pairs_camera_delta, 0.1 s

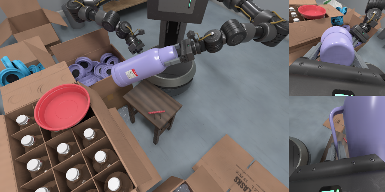R 17 -208 900, 63 75 20, -30 48 -83, 10. L 112 -192 755, -88 20 42, 10 -79 60, 91. Camera 1277, -1 -56 -83

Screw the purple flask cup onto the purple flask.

R: position x=+2 y=-2 z=-3 rotation rx=-1.2 ry=+0.4 rz=+0.0 grip=-9 | L: position x=-1 y=+1 z=+1 rotation rx=-16.0 ry=+3.0 rz=+6.8 grip=-10
